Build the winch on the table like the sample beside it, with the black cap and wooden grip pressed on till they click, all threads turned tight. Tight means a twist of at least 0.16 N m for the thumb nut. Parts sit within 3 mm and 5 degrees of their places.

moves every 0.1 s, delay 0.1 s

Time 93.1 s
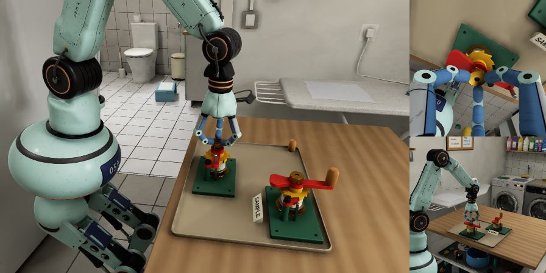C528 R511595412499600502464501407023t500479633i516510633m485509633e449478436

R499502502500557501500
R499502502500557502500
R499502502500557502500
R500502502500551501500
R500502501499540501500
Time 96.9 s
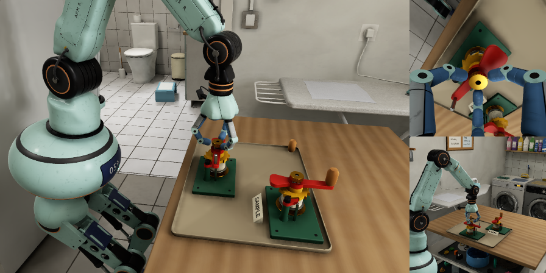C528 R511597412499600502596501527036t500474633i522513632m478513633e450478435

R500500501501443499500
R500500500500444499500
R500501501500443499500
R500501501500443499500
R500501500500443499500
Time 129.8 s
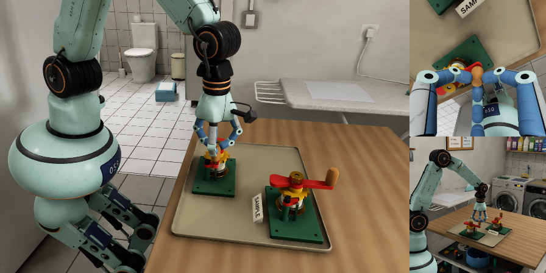C528 R509591393502600502406502466017t500482633i514508633m486507633e448478430

hold
hold
hold
hold
R500503501t500509494i488491491m514495490
R499507501t500510493i488491490m515494489
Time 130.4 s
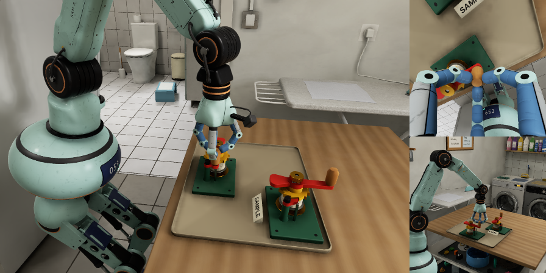C528 R509592393502600502406502466017t500482633i514508633m486508633e449479430

R499510501
R499512502i487490489
R498514502t500512492i484489487m516492488
R498516502t500514491i480489484m518489486
Rt500517489i476487479m521487483
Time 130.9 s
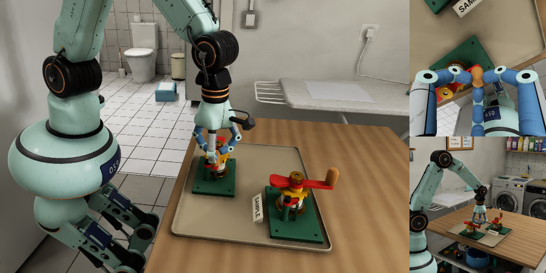C528 R508594394503600501406503466018t500482631i516508632m488508630e449479430

Rt500519489i473486477m523485480
R499508501t500521487i471485474m525484477
R500504501t500521486i471484473m526484476
R500500501t500521486
R501496500t500520486i472485474m525484476
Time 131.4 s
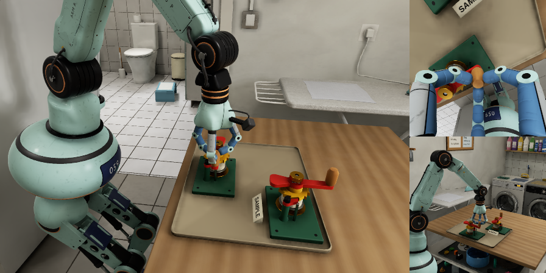C528 R508594394502600502406503467018t500482631i516508632m488508631e449479430

R501494500t500519487i473486475m523485477
R501493500t500517488i476487478m521487480
R501493499t500515489i478489482m519488483
R501494499t500513490i481490485m517490485
R500495499t500511491i483491487m515491487
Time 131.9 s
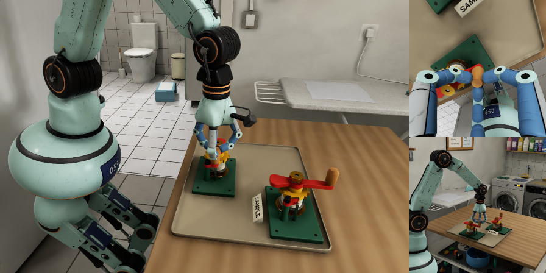C528 R509592394501600502406502466017t500482633i515508633m487508632e449478431

Rt500510492i485492489m514492488
Rt500510493i487493490m513493489
Rt500509494i488494492m512494490
R500498498
R500500498
R500503498t500507495i491496494m509496493
Rt500502498i497498498m503498498
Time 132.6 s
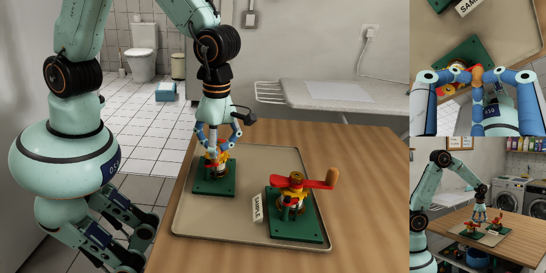C528 R509592394502600502406502466017t500482633i515507633m487507633e449478430

Rt500499500i501500500m499500500
Rt500496500i503502500m497501500
Rt500494500i505503500m495503500
Rt500495500i505504500m493504500
Rt500498500m495503500
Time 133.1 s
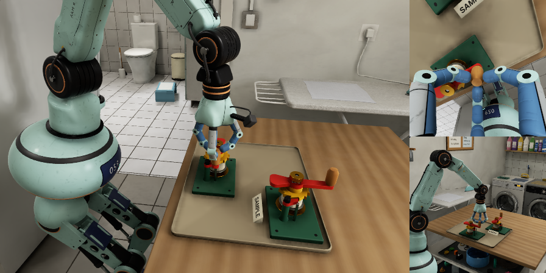C528 R509592393502600502406502466025t500477632i518509633m484509632e449478430

hold
Rt500496500i504503500m495503500
R500497501t500490504i513508507m487508507
R500494501t500487506
R500489500
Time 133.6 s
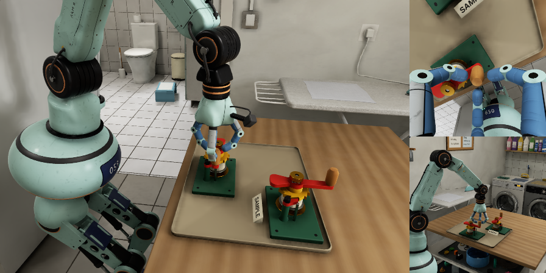C528 R509591394502600502406502467045t500470635i527516636m473515636e448478431

R500485499
R501483498498500498500t500499501
R503481495495500494500
R506480491491501488500
R509480488486501483500
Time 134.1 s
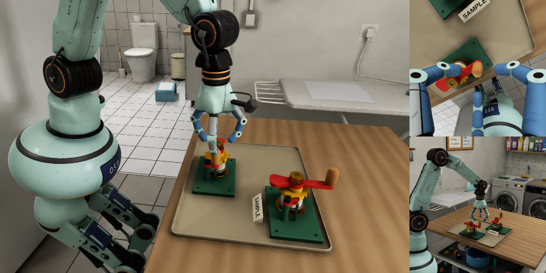C528 R510583392508600497406507467059t500463639i533519640m467519639e441474435

R511474487482501477500t500499501
R511467488480501473500
R508467492482501475500
R506473497486500479500
R504483499491499485500
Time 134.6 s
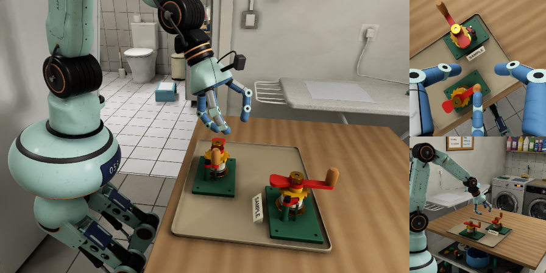C528 R516567385548581467414535462060t500462640i533519640m467519639e423469445

R502491500495499490500
R500497500497500495500
hold
hold
hold
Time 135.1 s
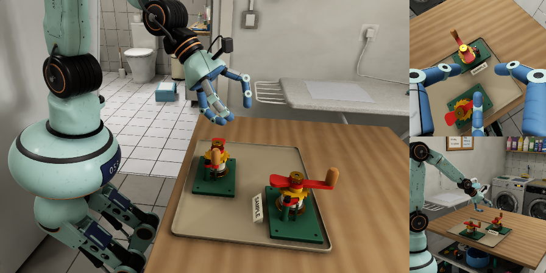C528 R517563385558572461420543458060t500462640i533519640m467519639e421468447

hold
hold
hold
hold
hold
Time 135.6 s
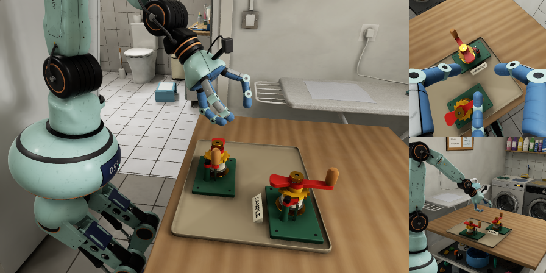C528 R517563385558572462420542458060t500462640i533519640m467519639e421468447

hold
hold
hold
hold
hold
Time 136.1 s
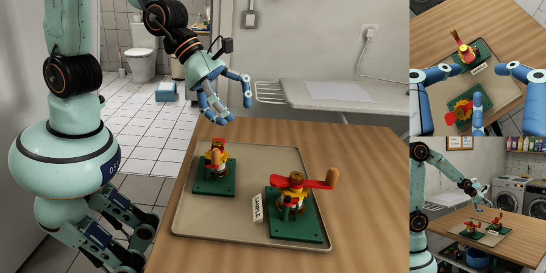C528 R517563385558572462420542458060t500462640i533519640m467519639e421468447

done
